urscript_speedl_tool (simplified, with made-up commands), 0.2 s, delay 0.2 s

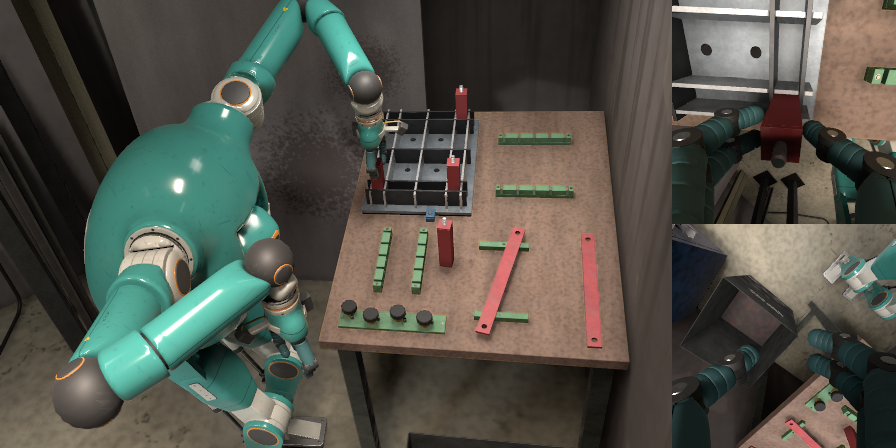R -209 1009 731, 0 100 0, -53 0 85, 39, tips 0 -29 146, 12 27 147, -12 27 147. L -70 1146 1360, 0 100 6, -19 6 -98, 31, tips 0 24 145, 12 -24 146, -12 -24 147. Base. Camera 1267, -10 69 71, 99 14 0

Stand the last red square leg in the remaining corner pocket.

right: speedl(in_tool([0.000, 0.000, 0.000, 0.00, 0.00, 0.00]), a=5)
right: rq_move(175)
right: set_thumb([0.000, 0.000, 0.000])
right: set_index([0.000, 0.000, 0.000])
right: set_middle([0.000, 0.000, 0.000])
left: speedl(in_tool([0.023, 0.017, -0.146, 0.00, 0.01, 0.04]), a=5)
left: rq_move(177)
left: set_thumb([0.000, 0.000, 0.000])
left: set_index([0.000, 0.000, 0.000])
left: set_middle([0.000, 0.000, 0.000])
set_base([0.000, 0.000, 0.00])
